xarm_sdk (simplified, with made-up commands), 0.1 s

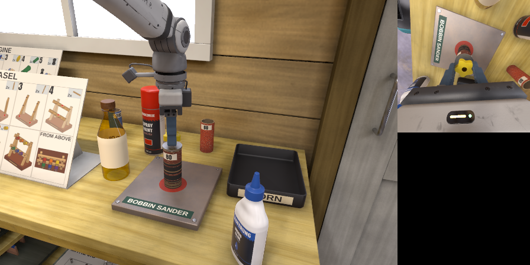R 577 -169 155, 0 0 -100, 98 19 0, 38. Camera 25 -279 418, 91 8 -41, 9 -100 2
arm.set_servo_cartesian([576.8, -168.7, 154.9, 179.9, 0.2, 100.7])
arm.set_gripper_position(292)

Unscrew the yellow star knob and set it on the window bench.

arm.set_servo_cartesian([576.6, -169.7, 157.6, 180.2, -0.2, 127.7])
arm.set_gripper_position(0)
